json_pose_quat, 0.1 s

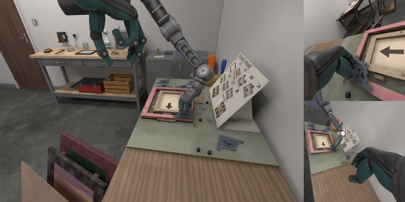R 381 -401 1299, 0 0 -100, 57 82 0, 34, tips 15 22 124, 24 71 125, 6 71 125, -10 40 66. L 421 27 895, 1 0 -100, 51 86 0, 7, tips 15 -35 124, 23 -57 125, 6 -57 125, -10 -43 55. Base. Camera 598 -671 1392, -41 75 -52, 89 45 -5
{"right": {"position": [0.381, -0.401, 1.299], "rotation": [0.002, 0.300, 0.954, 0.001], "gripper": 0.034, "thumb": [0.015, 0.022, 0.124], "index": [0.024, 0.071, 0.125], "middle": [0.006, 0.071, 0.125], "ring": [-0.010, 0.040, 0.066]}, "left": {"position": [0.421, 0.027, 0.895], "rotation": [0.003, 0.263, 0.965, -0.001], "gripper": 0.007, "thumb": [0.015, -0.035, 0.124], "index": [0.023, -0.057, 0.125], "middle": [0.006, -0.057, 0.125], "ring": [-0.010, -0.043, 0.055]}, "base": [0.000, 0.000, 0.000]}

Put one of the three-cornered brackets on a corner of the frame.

{"left": {"position": [0.421, 0.027, 0.891], "gripper": 0.000, "thumb": [0.016, -0.051, 0.119], "index": [0.022, -0.049, 0.122], "middle": [0.005, -0.050, 0.121], "ring": [-0.010, -0.042, 0.056]}}
